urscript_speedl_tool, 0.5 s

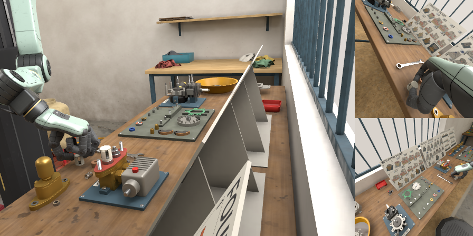R -298 347 715, 3 100 1, 98 -3 19, 9, tips 22 36 129, 24 74 130, 8 53 76, -14 51 68. Base. Camera 363, -2 32 95, 100 7 0

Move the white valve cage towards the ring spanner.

speedl(in_tool([0.000, 0.000, 0.000, 0.00, 0.00, 0.00]), a=5)
rq_move(238)
set_thumb([-0.001, -0.006, 0.003])
set_index([0.000, 0.010, 0.005])
set_middle([0.000, 0.000, 0.000])
set_ring([0.000, 0.002, -0.001])
set_base([0.000, 0.000, 0.000])
